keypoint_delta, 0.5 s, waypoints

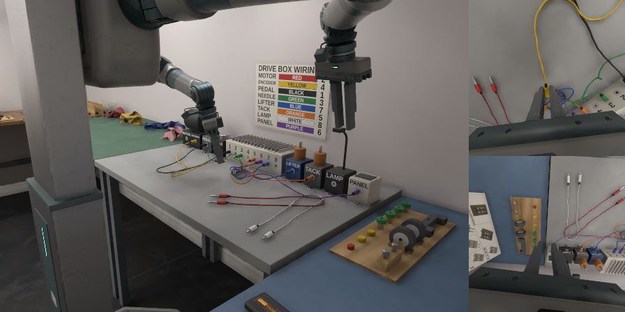R 285 165 867, 19 97 15, -59 -1 80, 23. L -53 379 1249, 24 97 1, -5 0 100, 13. Base. Camera 460, 0 28 96, 100 0 0

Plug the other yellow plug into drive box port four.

R500500500 L572508612477499519499498554 B500500500
